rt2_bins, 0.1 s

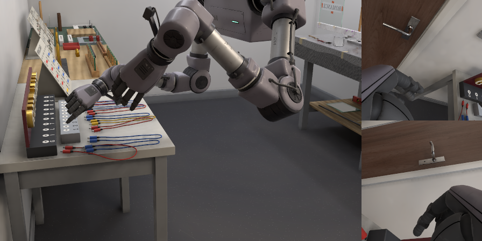R 553 -246 117, 68 -24 -69, 54 81 25, 10, tips 15 29 124, 22 64 126, 5 43 75, -11 40 67, -27 38 60. L 498 250 369, -33 -83 -46, -84 3 55, 96, tips 15 12 123, 26 -105 124, 5 -106 125, -16 -106 122, -40 -102 103. Base. Camera 895 1269 648, -43 -84 -34, -89 45 0

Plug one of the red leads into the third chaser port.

0 130 127 123 128 128 126 229 128 128 128 128 128 128 128 128 128 128 128 128 128 128 128 128 128 128 128 128 128 0 128 128 128 128 128 128 128 128 128 128 128 128 128 128 128 128 128 128
